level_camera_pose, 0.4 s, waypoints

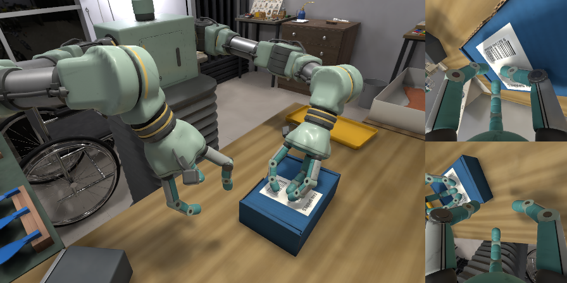R -27 321 328, 39 91 10, -92 38 12, 60, tips 0 -38 147, 33 19 147, -33 19 147. L 142 395 392, -41 82 -40, 60 57 56, 25, tips 0 17 144, 20 -11 147, -19 -11 147. Base. Camera 485, -3 56 83, 100 5 0
R493580332539591510408538512060t500500500i500500500m500500500 L536599348459582460560557556025t500500500i500500500m500500500 B500500500

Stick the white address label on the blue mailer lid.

Rt500499500 L533593349458582461560557556036t500517506m500499500
